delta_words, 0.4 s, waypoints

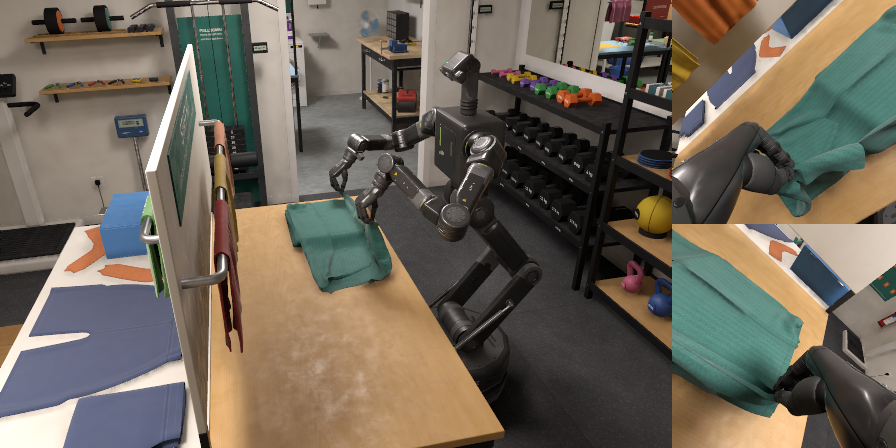R -12 939 2240, 8 100 2, -97 8 -24, 0, tips 14 40 125, 21 50 126, 4 49 126, -13 47 122, -28 49 110. L 90 852 1750, 15 99 3, 98 -15 15, 0, tips 14 -38 125, 21 -49 125, 5 -49 125, -12 -47 122, -28 -49 109. Base. Camera 1837, -2 44 90, 100 3 0

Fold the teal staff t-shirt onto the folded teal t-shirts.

R left 12 down 2 near 1 tipaway 1 tipright 3t508544472i497473486m501486492r500501500l500500500 L left 32 down 13 near 9 tipright 2t507456473i497525486m499512493r500500500l500500500 B500500500
